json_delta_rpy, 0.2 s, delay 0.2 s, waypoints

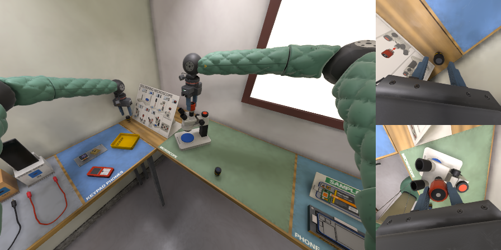R 752 -12 252, 0 0 -100, 79 -61 0, 41. L 946 468 78, 0 0 -100, 3 100 0, 49. Base. Head 0 37. Camera 153 4 584, 79 1 -61, 1 -100 0

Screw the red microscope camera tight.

{"right": {"position": {"x": 0.3, "y": -0.2, "z": 1.2}, "rotation": {"roll": -0.6, "pitch": -0.2, "yaw": -51.5}, "grip": 0.34}, "left": {"position": {"x": 0.4, "y": -0.5, "z": 0.2}}, "base": {"forward": 0.1, "left": 0.0, "turn_left": 0.0}, "head": {"pan": 0.1, "tilt": 0.0}}
